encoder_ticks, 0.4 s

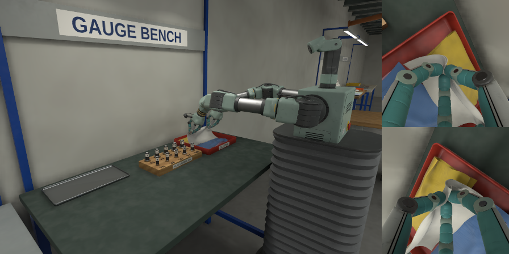R joints 94 15 -108 61 -123 65 38, 750 -114 956, 54 0 -84, -84 0 -54, 6, tips 0 -8 146, 9 7 147, -10 7 147. L joints 94 12 -106 60 -125 67 38, 750 88 960, 54 -1 -84, 84 0 54, 4, tips 0 7 146, 10 -7 147, -9 -7 147. Torso joints 373. Base. Camera -187 1149 1372, 64 -72 -26, -75 -66 0
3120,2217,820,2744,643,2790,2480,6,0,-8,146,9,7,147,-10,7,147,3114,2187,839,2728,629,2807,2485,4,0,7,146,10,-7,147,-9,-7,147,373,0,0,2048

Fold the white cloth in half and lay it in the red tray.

3089,2200,825,2693,631,2749,2481,0,0,-3,143,9,5,146,-9,5,147,3083,2167,843,2672,617,2766,2482,0,0,3,143,9,-5,147,-8,-5,147,373,0,0,2048
